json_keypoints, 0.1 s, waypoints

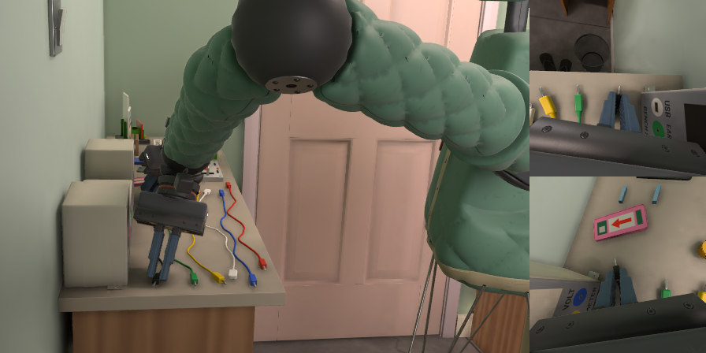R 783 -113 19, 54 -33 -77, -69 -71 -17, 9. L 631 341 18, 9 51 -86, 99 6 14, 9. Camera 356 1297 448, 11 -96 -26, -99 -13 5
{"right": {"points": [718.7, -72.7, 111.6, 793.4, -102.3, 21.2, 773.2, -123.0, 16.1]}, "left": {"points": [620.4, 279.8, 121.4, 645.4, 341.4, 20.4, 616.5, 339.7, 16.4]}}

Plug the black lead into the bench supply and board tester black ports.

{"right": {"points": [708.9, -69.8, 121.9, 781.8, -101.2, 31.1, 764.5, -118.7, 26.7]}, "left": {"points": [611.7, 278.0, 129.0, 637.4, 337.9, 27.7, 617.6, 338.6, 25.1]}}
